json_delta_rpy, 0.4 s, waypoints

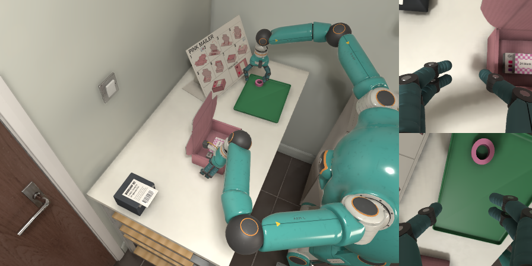R 564 -438 908, 0 0 -100, -92 -40 0, 69, tips 0 -44 146, 12 42 147, -12 42 147. L 547 158 942, 43 2 -90, 2 -100 -1, 39, tips 0 29 145, 12 -28 147, -12 -28 147. Base. Camera 321 694 1880, 28 -56 -78, -90 -45 0

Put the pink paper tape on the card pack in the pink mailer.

{"right": {"position": {"x": -3.6, "y": -79.5, "z": -17.6}, "rotation": {"roll": -0.1, "pitch": -0.1, "yaw": 7.7}, "thumb": {"thumb_x": 0.0, "thumb_y": -0.2, "thumb_z": 0.0}, "index": {"index_x": 0.0, "index_y": 0.6, "index_z": 0.0}, "middle": {"middle_x": 0.0, "middle_y": 0.4, "middle_z": 0.0}}, "left": {"position": {"x": 0.1, "y": -0.3, "z": -0.6}, "rotation": {"roll": 0.0, "pitch": -0.3, "yaw": 0.1}, "thumb": {"thumb_x": 0.0, "thumb_y": -0.4, "thumb_z": -0.1}, "index": {"index_x": 0.0, "index_y": -0.7, "index_z": -0.1}, "middle": {"middle_x": 0.0, "middle_y": -0.1, "middle_z": -0.1}}, "base": {"forward": 0.4, "left": -0.3, "turn_left": 0.0}}
